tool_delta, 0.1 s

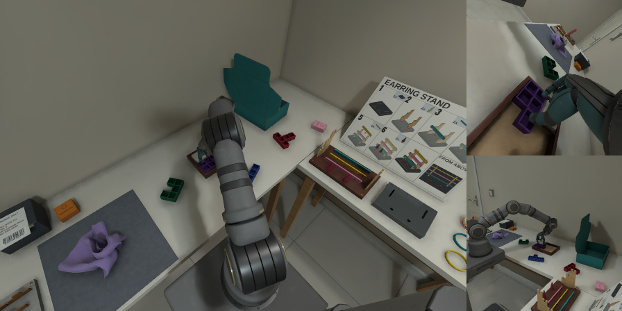R -103 657 547, 0 100 -1, -75 0 -66, 26, tips 13 13 104, 12 66 105, 5 36 62. Base. Camera 1506, 0 76 65, 100 0 0

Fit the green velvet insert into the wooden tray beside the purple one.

R503525479500500490501t500500500i500500500m500500500 B500500500
